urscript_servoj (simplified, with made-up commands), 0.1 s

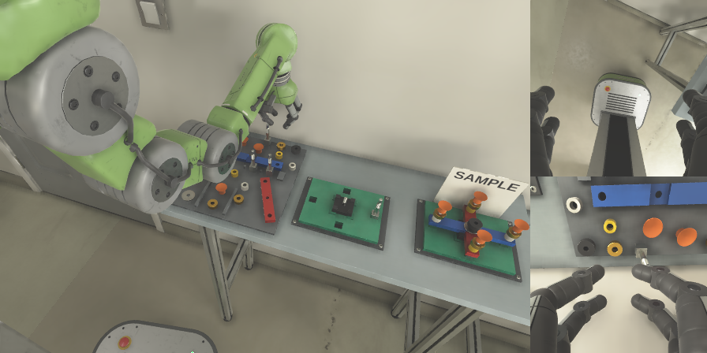R joints 18 17 28 64 140 121 42, 606 -358 122, 21 -4 -98, 18 98 0, 27, tips 18 -22 147, 18 22 146, -18 21 147, -18 -21 147. L joints -17 -35 85 64 118 150 -125, 416 94 168, 0 0 -100, 17 -98 0, 126, tips 18 74 147, 18 -74 147, -18 -74 147, -18 74 147. Torso joints 814. Base. Camera -157 -431 721, 67 10 -74, 15 -99 0
right: servoj([0.3066, 0.3031, 0.4950, 1.1246, 2.4394, 2.1115, 0.7301])
right: rq_move(200)
right: set_thumb([0.018, -0.022, 0.147])
right: set_index([0.018, 0.022, 0.146])
right: set_middle([-0.018, 0.021, 0.147])
right: set_ring([-0.018, -0.021, 0.147])
left: servoj([-0.3004, -0.6114, 1.4784, 1.1169, 2.0570, 2.6227, -2.1801])
left: rq_move(0)
left: set_thumb([0.018, 0.074, 0.147])
left: set_index([0.018, -0.074, 0.147])
left: set_middle([-0.018, -0.074, 0.147])
left: set_ring([-0.018, 0.074, 0.147])
set_torso([0.814])
set_base([0.000, 0.000, 0.0000])

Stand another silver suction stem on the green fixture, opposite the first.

right: servoj([0.2425, 0.3393, 0.4553, 1.1125, 2.4695, 2.0472, 0.8304])
right: rq_move(201)
right: set_thumb([0.018, -0.021, 0.147])
right: set_index([0.018, 0.022, 0.147])
